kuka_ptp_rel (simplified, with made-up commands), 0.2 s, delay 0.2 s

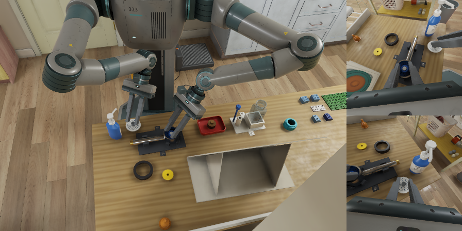R joints 94 3 -118 140 -122 105 160, 438 -59 42, 58 -21 -79, -34 -94 0, 29. L joints 96 49 -117 138 -136 46 56, 501 104 58, 37 -48 -80, -79 -62 0, 31. Torso joints 644. Camera 1078 101 933, -60 1 -80, -1 100 2

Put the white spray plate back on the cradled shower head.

R: PTP_REL {A1 -0.58, A2 0.06, A3 -0.69, A4 -0.28, A5 -0.90, A6 -0.12, A7 0.02}
L: PTP_REL {A1 3.01, A2 -3.23, A3 1.23, A4 -2.99, A5 9.21, A6 1.58, A7 5.98}
SET_torso({t1 2.0})
